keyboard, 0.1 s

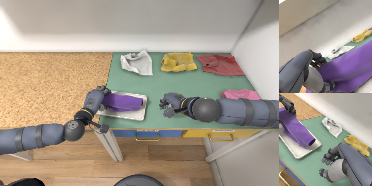R 108 514 304, -22 97 3, -25 -9 97, 17, tips 15 31 125, 21 63 126, 4 63 125, -13 63 122, -27 65 110. L -154 529 378, 23 77 60, -13 63 -76, 51, tips 17 -13 124, 21 -79 126, 4 -79 126, -13 -78 122, -28 -73 109. Base. Head 5 52. Camera 1401, 0 79 62, 100 0 0

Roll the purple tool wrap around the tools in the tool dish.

R> x1 L> a1 s3 x14
